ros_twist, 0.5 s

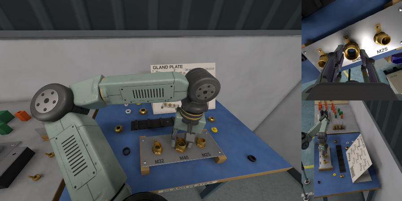R 452 -161 964, 0 0 -100, -40 -92 0, 45. Base. Camera 243 -11 1324, 81 -11 -58, -13 -99 0

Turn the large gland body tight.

twist: {linear: {x: 0.000, y: 0.000, z: 0.002}, angular: {x: 0.00, y: 0.00, z: 2.03}}
gripper: {position: 0.045}
cmd_vel: {linear: {x: 0.000, y: 0.000}, angular: {z: 0.000}}
